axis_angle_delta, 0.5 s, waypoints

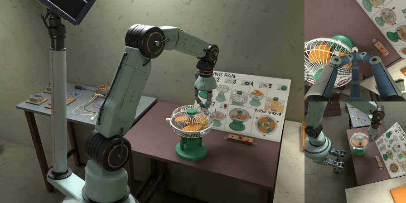R 487 -56 195, 0 0 -100, 46 -89 0, 0, tips 0 -6 147, 7 4 147, -7 4 147. Base. Camera -505 -633 797, 66 60 -45, 65 -76 -5

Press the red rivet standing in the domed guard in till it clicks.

position: -0.1 0.2 -1.6; rotation: 0.93 0.35 0.09 0.1; gripper: 4.9; thumb: 0.0 3.3 -2.5; index: -3.7 -2.2 -3.9; middle: 3.8 -2.2 -4.0
base: 0.0 0.0 0.0
